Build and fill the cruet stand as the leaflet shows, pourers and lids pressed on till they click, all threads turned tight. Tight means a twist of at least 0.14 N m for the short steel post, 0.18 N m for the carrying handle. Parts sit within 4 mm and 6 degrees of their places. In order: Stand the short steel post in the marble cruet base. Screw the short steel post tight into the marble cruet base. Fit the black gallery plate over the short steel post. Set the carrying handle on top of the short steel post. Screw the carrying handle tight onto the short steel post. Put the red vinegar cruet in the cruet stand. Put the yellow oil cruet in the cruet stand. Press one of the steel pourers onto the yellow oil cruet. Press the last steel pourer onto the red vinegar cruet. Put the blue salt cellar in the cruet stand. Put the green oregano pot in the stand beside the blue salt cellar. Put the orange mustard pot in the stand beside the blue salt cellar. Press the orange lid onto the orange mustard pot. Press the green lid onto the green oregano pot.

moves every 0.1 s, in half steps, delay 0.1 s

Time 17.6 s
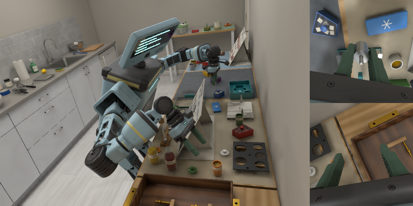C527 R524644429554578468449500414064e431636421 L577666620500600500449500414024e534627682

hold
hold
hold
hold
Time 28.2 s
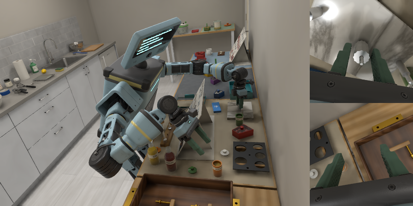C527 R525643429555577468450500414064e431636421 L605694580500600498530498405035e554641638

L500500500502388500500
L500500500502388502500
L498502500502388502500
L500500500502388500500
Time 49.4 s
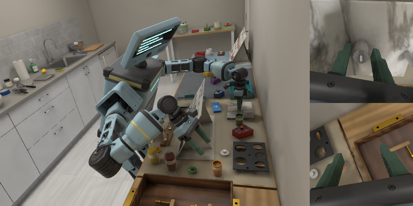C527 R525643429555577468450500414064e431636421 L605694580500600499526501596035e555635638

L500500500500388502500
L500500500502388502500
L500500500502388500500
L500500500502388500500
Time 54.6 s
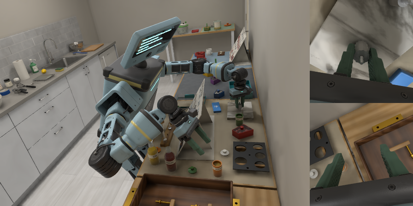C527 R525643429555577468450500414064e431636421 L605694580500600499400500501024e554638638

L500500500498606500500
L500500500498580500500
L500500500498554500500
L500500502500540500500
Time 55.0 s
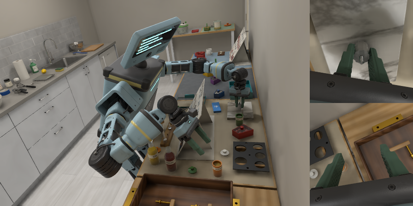C527 R525643429555577468450500414064e431636421 L605694580500600498422501563024e554637638

L500500500500538500500
L500500500500538500500
L500500500500536500500
L500500500498536500500
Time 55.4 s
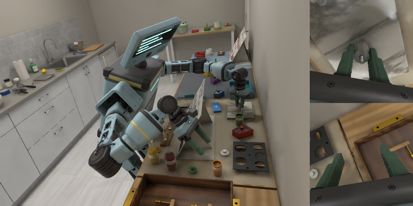C527 R525643429555577468450500414064e431636421 L605694580500600499443501582024e554637638

L500500500500488500500
hold
hold
hold
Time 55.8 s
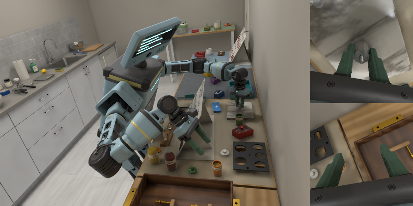C527 R525643429555577468450500414064e431636421 L605694580500600498442501581024e554637638

hold
L500500500500500500492
hold
L500500500500498500492
hold
L500500500500502500500
L500500500500510500500
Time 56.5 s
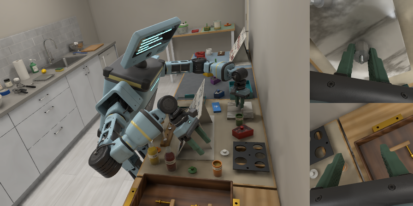C527 R525643429555577468450500414064e431636421 L605694580500600498442501581024e554637638

L500500500500512500500
L500500500500508500500
hold
hold
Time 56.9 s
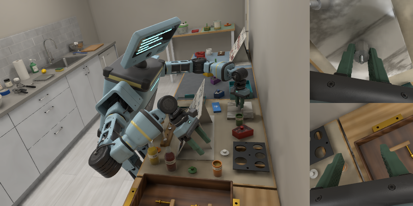C527 R525643429555577468450500414064e431636421 L605694580500600498446501584024e554637638

L500500500500502500511
hold
hold
hold
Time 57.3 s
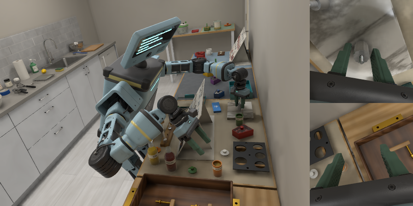C527 R525643429555577468450500414064e431636421 L605694580500600498447501585035e554637638

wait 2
R512506509502492502500 L500476500500498500500
R525514517502482504500 L500454500500494502500
R535522524504472508500 L498448502498484504500
R539524528504468510500 L494458504496472508500
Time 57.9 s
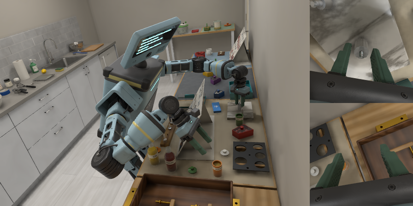C527 R528645431556579474458500409064e436640421 L605688580499600498444501583035e555634638

R539524530504464510500 L492462506494466508500
R539524528504464510500 L490464505492464508503
R535522528504464510500 L488466507492464508500
R533520528502464510500 L490468507492464508500
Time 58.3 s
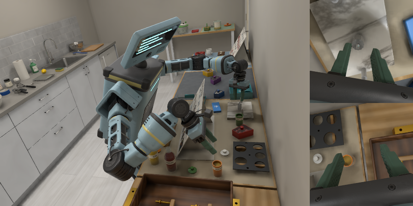C527 R537650437554584490483500402064e446646423 L603680581495600492425502566038e554632642

R533520526502464510500 L490470507492464508500
R533522524500464510500 L490470505492464506505
R529522523500464510500 L490472505492464506500
R527520521500464510500 L490472505490464505500
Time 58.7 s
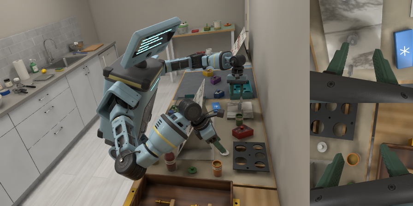C527 R544655443548588504510500400064e455649425 L601673582493598484410501544043e553631648

R527518521498464510500 L490474507490466504500
R527518521496464510500 L492474508490466504504
R527520521496464510500 L492474508488464503500
R527520519496466510500 L492474508488464501500
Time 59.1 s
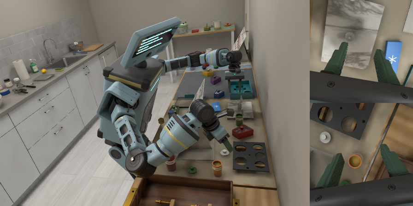C527 R549659447538591514536499407064e465650429 L599667584496596474402501519047e550630655

R527520519496466510500 L492474508490464500500
R525520519496464510500e539484512 L492474508490464500505
R525520517494464510500e537480512 L494476508488464499500
R525518517494464508500e539486516 L494476508488466499500
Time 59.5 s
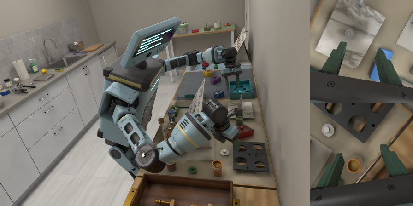C527 R555663451527594520559500420064e474648432 L597662585504594466400501492052e547630663

R527520519494464508500e539482516 L494476508490466498500
R525520517492466508500e537480516 L494474508490464498504
R525518515492466506500 L494472510490464498500
R527520515492464506500 L493474512490464496500
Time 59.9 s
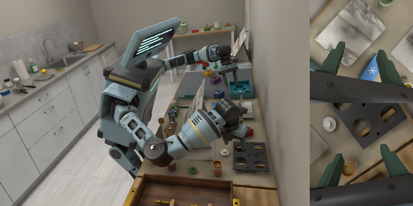C527 R561668455516597520578500438064e483644436 L595656587515591460406501466056e544629669

R527522515490464505500 L493474512490464496500
R527522517490464505500e537484524 L493474512490464494500
R527522517490464504500e535478524 L493472512490464494500e483486525
R529522515490464504500e535484528 L493472512490464494500
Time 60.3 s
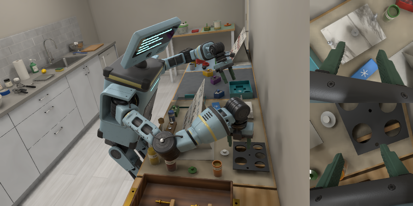C527 R567672459506598516592500461064e491641441 L594651589530587460418501442056e540627675

R531524516490464502500e536490532 L493470514492464492500
R531530516490464502500 L491474514492464492500
R531528516490464502500 L491470514492466492500
R531532518490464502500 L491470518494466492500
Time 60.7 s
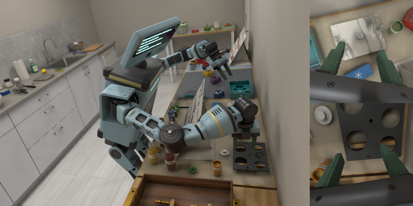C527 R573678462501600510599500487064e499640448 L592644592545582464437501423056e537625678

R531534516490466500500 L491466518495466490500
R527536513490468498500 L491468516495468490500
R518534509492474498500 L491474514496474494500
R510528504494482500500 L493480512498480496500
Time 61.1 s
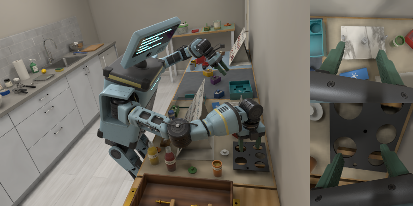C527 R580685465500600502599500512064e504640455 L590638596558577473457500410056e536623679

R506516502496490500500 L496490506
hold
L500500500500500500500
hold
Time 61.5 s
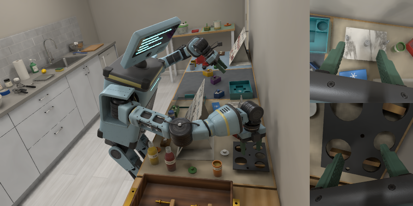C527 R581688465500600500598500519064e505641456 L589636597560576476463500407056e536622679

R498502498
R500512498500502500500
R500524498
R500534498500502500500
